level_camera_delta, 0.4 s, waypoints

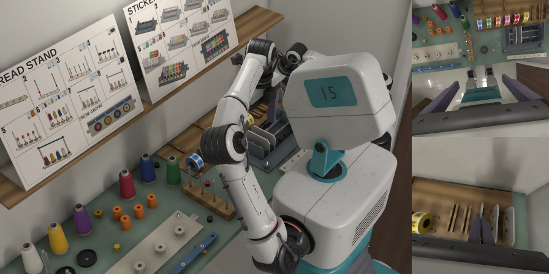R 199 1331 1770, -36 88 30, 64 0 77, 3. L 119 1036 1207, 0 100 0, 64 0 77, 128. Base. Camera 1382, -1 66 75, 100 2 0

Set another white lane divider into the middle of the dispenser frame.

R499475492500500500497
